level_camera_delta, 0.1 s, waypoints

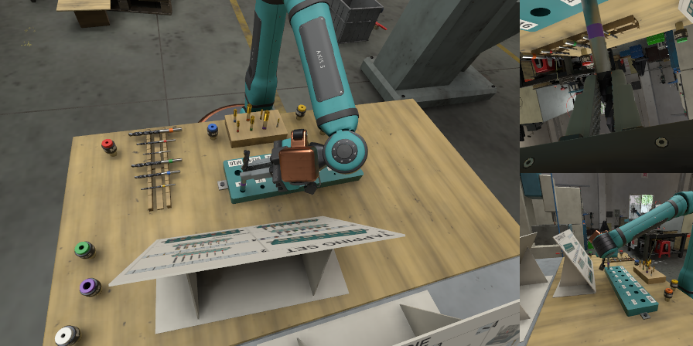R 24 509 345, -88 46 5, -5 0 -100, 12. Camera 627, 9 83 56, 99 -11 0

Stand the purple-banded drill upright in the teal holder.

R500508500500500500488
